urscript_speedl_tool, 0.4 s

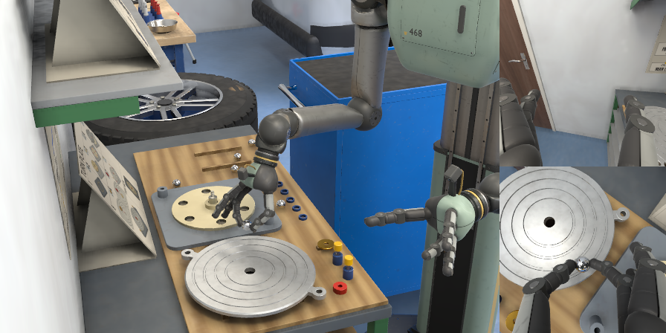R -34 813 1316, -31 87 -38, -84 -7 53, 20, tips 0 -20 144, 23 78 145, 0 17 146, -23 78 145. L 238 609 924, -88 7 -47, -46 11 88, 126, tips 0 76 145, 23 -102 129, 0 -74 147, -23 -102 129. Base. Camera 916, -2 45 89, 100 4 0

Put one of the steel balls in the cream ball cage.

speedl(in_tool([-0.040, 0.227, 0.002, 0.05, 0.27, 0.00]), a=5) # right
rq_move(245) # right
set_thumb([0.000, 0.000, 0.000]) # right
set_index([0.000, 0.000, 0.000]) # right
set_middle([0.000, 0.000, 0.000]) # right
set_ring([0.000, 0.000, 0.000]) # right
speedl(in_tool([0.000, 0.000, 0.000, 0.00, 0.00, 0.00]), a=5) # left
rq_move(0) # left
set_thumb([0.000, 0.000, 0.000]) # left
set_index([0.000, 0.000, 0.000]) # left
set_middle([0.000, 0.000, 0.000]) # left
set_ring([0.000, 0.000, 0.000]) # left
set_base([0.000, 0.000, 0.000])
